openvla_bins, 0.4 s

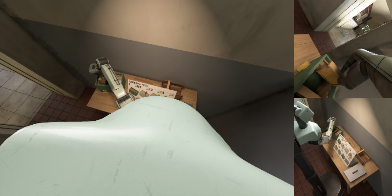R -431 -224 906, -1 2 100, -100 -5 -1, 6, tips 19 38 149, 21 72 151, 8 54 76, -13 51 68. Base. Camera 966, 0 -40 -91

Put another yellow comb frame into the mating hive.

128 141 156 126 124 130 0 128 128 128 128 128 128 128 128 128 128 128 128 128 128 128
